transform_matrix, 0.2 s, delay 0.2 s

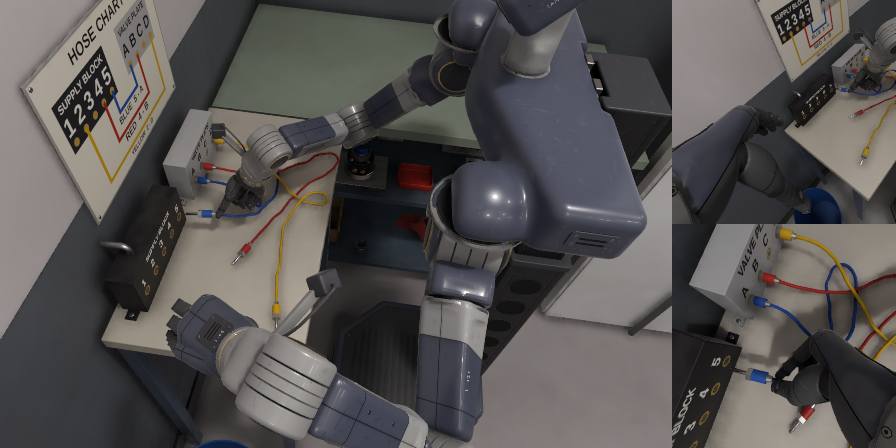R 534 -18 75, 49 50 -71, 3 -83 -56, 0, tips 16 37 125, 17 54 126, 6 45 62, -10 43 55, -22 42 51. L 377 369 324, 3 -27 -96, -91 40 -14, 96, tips 15 12 123, 21 -106 124, 4 -106 125, -13 -107 122, -28 -104 102. Base. Camera 236 620 909, 4 -61 -79, -99 -13 5
right matrix: 0.873 0.031 0.487 0.534 -0.252 -0.826 0.504 -0.018 0.417 -0.563 -0.713 0.075; gripper: 0.000; thumb: 0.016 0.037 0.125; index: 0.017 0.054 0.126; middle: 0.006 0.045 0.062; ring: -0.010 0.043 0.055; little: -0.022 0.042 0.051
left matrix: -0.422 -0.906 0.025 0.377 -0.875 0.399 -0.274 0.369 0.238 -0.138 -0.961 0.324; gripper: 0.096; thumb: 0.015 0.012 0.123; index: 0.021 -0.106 0.124; middle: 0.004 -0.106 0.125; ring: -0.013 -0.107 0.122; little: -0.028 -0.104 0.102
base: 0.000 0.000 0.000

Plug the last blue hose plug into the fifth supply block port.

right matrix: 0.866 0.009 0.499 0.542 -0.280 -0.820 0.499 -0.020 0.414 -0.572 -0.708 0.059; thumb: 0.017 0.061 0.116; index: 0.020 0.031 0.116; ring: -0.011 0.044 0.056; little: -0.022 0.041 0.051
left matrix: -0.421 -0.907 0.024 0.377 -0.875 0.399 -0.274 0.369 0.239 -0.136 -0.961 0.324
